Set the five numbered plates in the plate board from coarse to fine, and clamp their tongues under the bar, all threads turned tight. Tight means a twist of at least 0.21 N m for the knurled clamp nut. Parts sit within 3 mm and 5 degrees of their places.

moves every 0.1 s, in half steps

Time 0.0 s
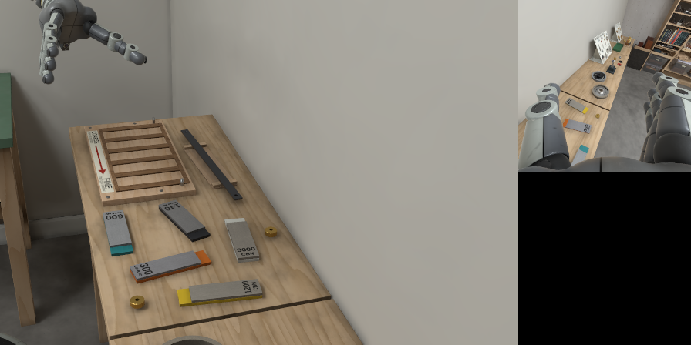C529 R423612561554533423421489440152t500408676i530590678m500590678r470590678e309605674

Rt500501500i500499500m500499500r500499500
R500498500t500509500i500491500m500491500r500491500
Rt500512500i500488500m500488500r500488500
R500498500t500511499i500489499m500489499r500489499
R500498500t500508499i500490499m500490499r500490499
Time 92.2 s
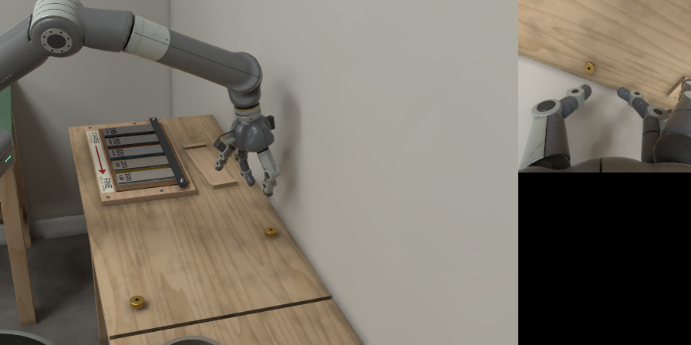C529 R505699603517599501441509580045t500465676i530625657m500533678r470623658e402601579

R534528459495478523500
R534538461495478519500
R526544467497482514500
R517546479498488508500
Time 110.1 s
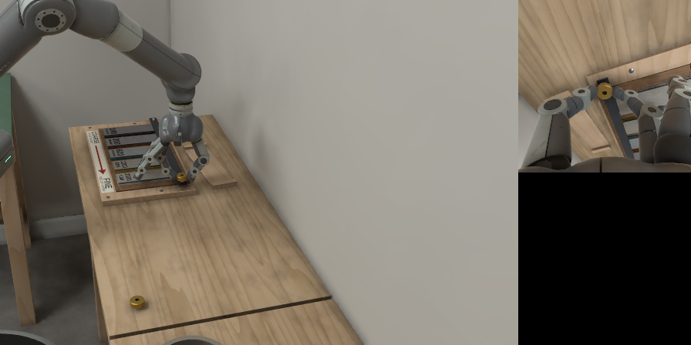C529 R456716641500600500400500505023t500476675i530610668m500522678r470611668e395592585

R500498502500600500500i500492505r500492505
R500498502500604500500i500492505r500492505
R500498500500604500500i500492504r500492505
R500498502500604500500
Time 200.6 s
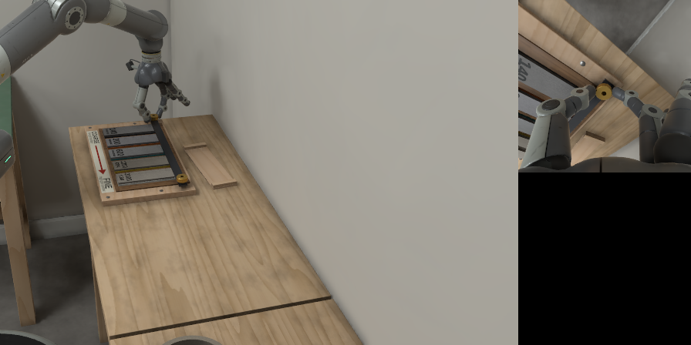C529 R423717740500600500560500580027t500473676i530625657m500523678r470621660e381614657

Rt500506498i500499501m500492497r500503497
Rt500516495i500496504m500480492r500499500
Rt500523491i500492507m500469485r500496503
Rt500523491i500491507m500468484r500494505
R500498500500502500500t500523491i500492507m500467484r500495504
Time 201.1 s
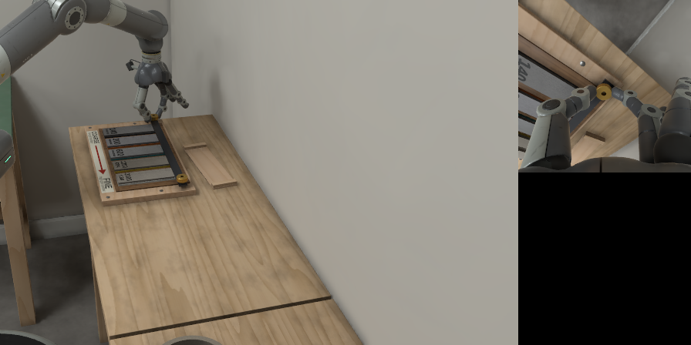C529 R423717740500600499560500580023t500474675i530618663m500521677r470614666e381614657

R500498500500512500500i500492506r500496503
R500498500502524500500i500492505
R500498500502536500500i500492505r500497502
R502498500500544500500i500493504
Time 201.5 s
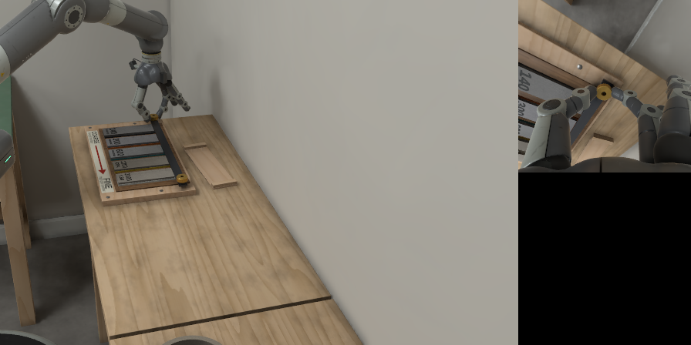C529 R423717740500600500573500568022t500475675i530608670m500521677r470610669e380614657

R500498500500548500500i500492504r500498501
R500498500500546500500
R500500500500536500500i500493503r500498501
R503500497498526500500i500493503r500496502
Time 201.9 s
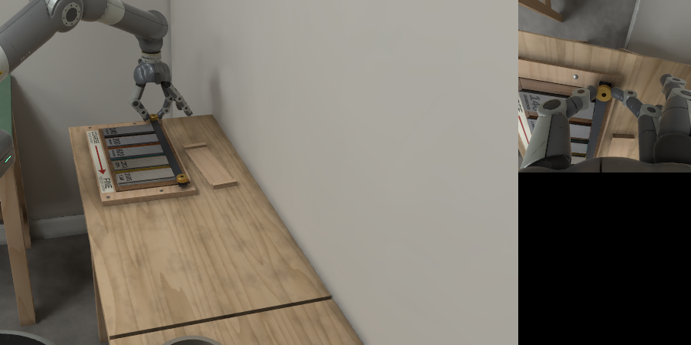C529 R423717740500600500590500544022t500475675i530601673m500521677r470607670e378614659

hold
R504500493500504500500t500521492r500496502
Rr500495502
hold
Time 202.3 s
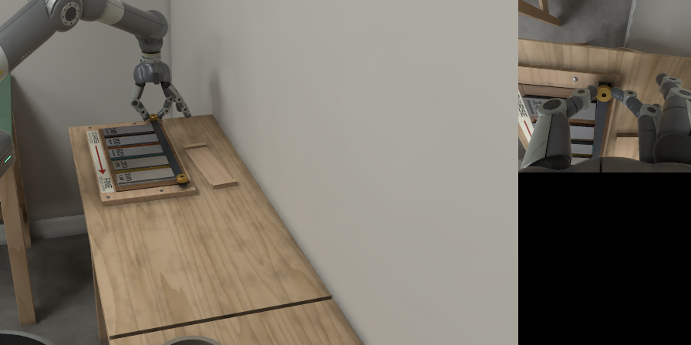C529 R423717741500600501593500537022t500475675i530595676m500521677r470600674e378613659

Rr500495502
Rr500495502
R500498498500500500500
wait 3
R500500498500500500500
hold
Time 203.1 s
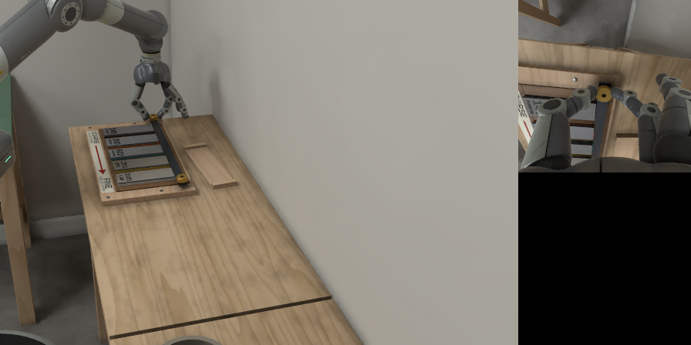C529 R423717741500600501593500537021t500476675i530595676m500520677r470595676e378613659

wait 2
R500498498t500518493m500472487
Rt500508498m500488496
Rt500499500m500501500
Rt500498500m500502500
Rt500497500m500502500
R500500500t500496500m500503500
hold
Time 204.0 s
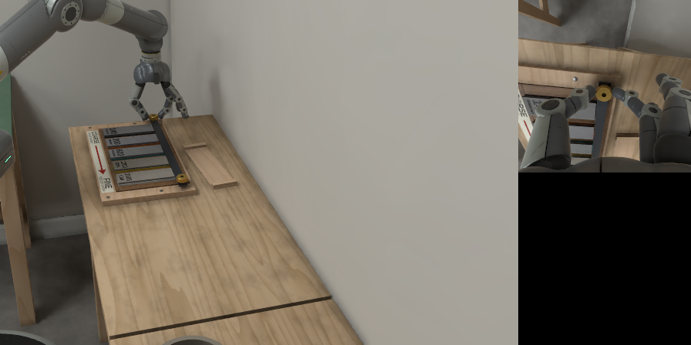C529 R423717741500600501593500537029t500472675i530595676m500524678r470595676e378613659

Ri500502499m500503500r500502499
Ri500514492m500503500r500515492
Ri500520489r500517491
Ri500518489m500502500r500516490
